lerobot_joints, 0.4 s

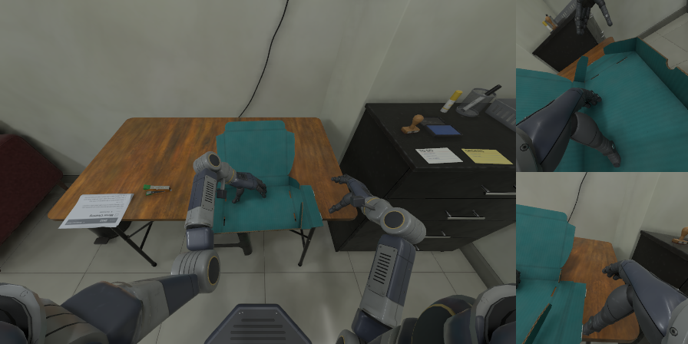R joints 37 2 -8 111 38 -65 -6, 488 -265 100, 37 42 -83, 92 -27 27, 96, tips 15 -12 123, 21 106 124, 4 106 125, -13 107 121, -28 105 102. L joints -20 37 24 65 26 -91 -74, 531 33 14, -2 -7 -100, -23 97 -6, 96, tips 15 15 120, 21 -105 124, 4 -106 125, -13 -107 121, -28 -105 102. Torso joints 529. Base. Head 0 48. Camera 108 -1 639, 67 0 -74, 0 -100 0
{"right_j1.pos": 36.6, "right_j2.pos": 1.7, "right_j3.pos": -8.2, "right_j4.pos": 111.1, "right_j5.pos": 37.8, "right_j6.pos": -65.2, "right_j7.pos": -6.4, "right_grip.pos": 100, "right_thumb_x.pos": 15.5, "right_thumb_y.pos": -12.2, "right_thumb_z.pos": 123.0, "right_index_x.pos": 21.4, "right_index_y.pos": 106.1, "right_index_z.pos": 124.1, "right_middle_x.pos": 3.8, "right_middle_y.pos": 106.2, "right_middle_z.pos": 125.3, "right_ring_x.pos": -12.8, "right_ring_y.pos": 107.0, "right_ring_z.pos": 121.5, "right_little_x.pos": -28.2, "right_little_y.pos": 104.7, "right_little_z.pos": 102.0, "left_j1.pos": -20.2, "left_j2.pos": 36.7, "left_j3.pos": 24.4, "left_j4.pos": 64.8, "left_j5.pos": 25.5, "left_j6.pos": -91.0, "left_j7.pos": -74.5, "left_grip.pos": 100, "left_thumb_x.pos": 14.7, "left_thumb_y.pos": 15.2, "left_thumb_z.pos": 120.1, "left_index_x.pos": 20.8, "left_index_y.pos": -105.3, "left_index_z.pos": 123.7, "left_middle_x.pos": 4.0, "left_middle_y.pos": -106.5, "left_middle_z.pos": 125.4, "left_ring_x.pos": -12.6, "left_ring_y.pos": -106.7, "left_ring_z.pos": 121.3, "left_little_x.pos": -28.0, "left_little_y.pos": -104.6, "left_little_z.pos": 102.0, "t1.pos": 529.3, "forward.pos": 0.0, "left.pos": 0.0, "turn_left.pos": 0.0, "pan.pos": 0.0, "tilt.pos": 48.0}

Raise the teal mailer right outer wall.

{"right_j1.pos": 40.6, "right_j2.pos": -8.9, "right_j3.pos": -3.7, "right_j4.pos": 106.7, "right_j5.pos": 59.0, "right_j6.pos": -48.4, "right_j7.pos": -21.7, "right_grip.pos": 100, "right_thumb_x.pos": 15.7, "right_thumb_y.pos": -11.8, "right_thumb_z.pos": 123.5, "right_index_x.pos": 20.8, "right_index_y.pos": 106.1, "right_index_z.pos": 124.6, "right_middle_x.pos": 3.9, "right_middle_y.pos": 105.9, "right_middle_z.pos": 125.2, "right_ring_x.pos": -12.7, "right_ring_y.pos": 106.7, "right_ring_z.pos": 121.3, "right_little_x.pos": -28.4, "right_little_y.pos": 104.1, "right_little_z.pos": 102.8, "left_j1.pos": -20.0, "left_j2.pos": 36.7, "left_j3.pos": 24.1, "left_j4.pos": 63.1, "left_j5.pos": 24.4, "left_j6.pos": -90.5, "left_j7.pos": -74.6, "left_grip.pos": 100, "left_thumb_x.pos": 11.6, "left_thumb_y.pos": 16.3, "left_thumb_z.pos": 119.4, "left_index_x.pos": 20.8, "left_index_y.pos": -105.0, "left_index_z.pos": 124.0, "left_middle_x.pos": 2.1, "left_middle_y.pos": -104.5, "left_middle_z.pos": 126.2, "left_ring_x.pos": -12.7, "left_ring_y.pos": -106.9, "left_ring_z.pos": 121.3, "left_little_x.pos": -27.9, "left_little_y.pos": -104.7, "left_little_z.pos": 101.7, "t1.pos": 528.6, "forward.pos": 0.0, "left.pos": 0.0, "turn_left.pos": 0.0, "pan.pos": -0.1, "tilt.pos": 48.1}
